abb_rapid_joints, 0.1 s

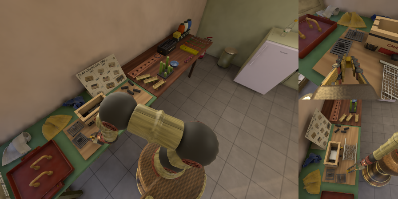R joints -28 -5 76 94 -8 -34 -1, 513 283 79, 62 42 -66, 59 -80 5, 16. Torso joints 246. Base. Camera 30 147 947, 44 -38 -81, -66 -76 0
MoveAbsJ [-28.1,-5.4,76.4,94.4,-8.1,-34.2,-0.9], vmax, fine, tool0;
g_MoveTo 16.2;
Set_torso [245.8];
Set_base [0.0,0.0,0.0];

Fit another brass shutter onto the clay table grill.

MoveAbsJ [-25.8,-5.1,74.3,94.3,-15.9,-30.8,-3.5], vmax, fine, tool0;
g_MoveTo 7.4;
Set_base [-0.1,-0.2,0.0];
